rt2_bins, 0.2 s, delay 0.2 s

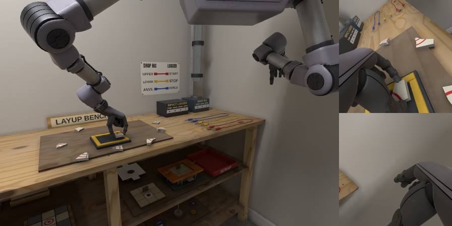R 329 -401 293, 20 -20 -96, 64 -71 28, 96, tips 15 -12 123, 26 105 124, 5 106 125, -16 106 122, -40 102 103. L 239 401 53, 1 -3 -100, -61 80 -3, 19, tips 14 -23 124, 23 -70 125, 5 -45 63, -12 -42 57, -28 -40 51. Base. Camera -583 233 338, 97 -8 -23, -9 -100 0

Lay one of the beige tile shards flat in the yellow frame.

0 128 128 128 128 128 128 0 128 128 128 128 128 128 128 128 128 128 128 128 128 128 128 128 128 128 128 128 128 244 129 127 128 128 128 128 128 128 128 128 128 128 128 128 128 128 128 128
